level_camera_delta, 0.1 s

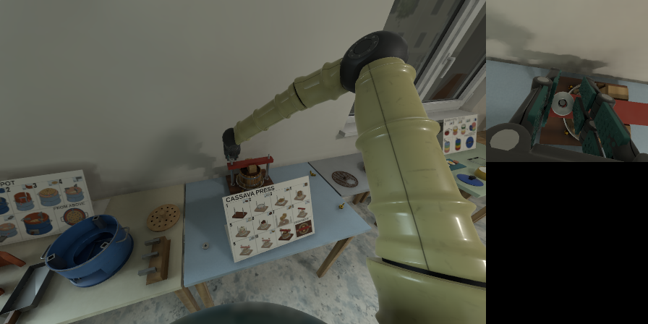R -65 516 754, -8 80 60, 99 1 13, 29. Base. Camera 779, 0 60 80, 100 0 0

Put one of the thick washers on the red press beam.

R500504500500500500471 B500500500
